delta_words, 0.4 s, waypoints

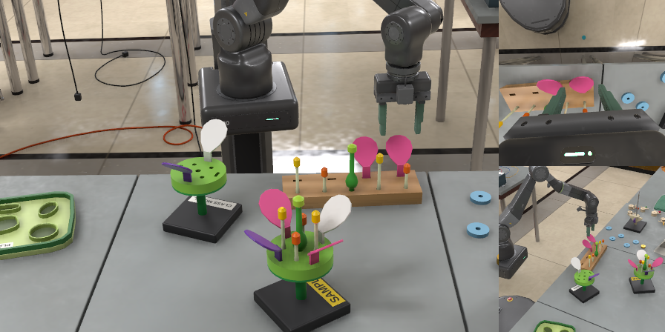R 281 754 1444, 0 100 0, 100 0 -1, 63. Camera 878, -3 50 87, 100 6 0

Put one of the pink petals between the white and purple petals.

R left 1 down 40 near 1
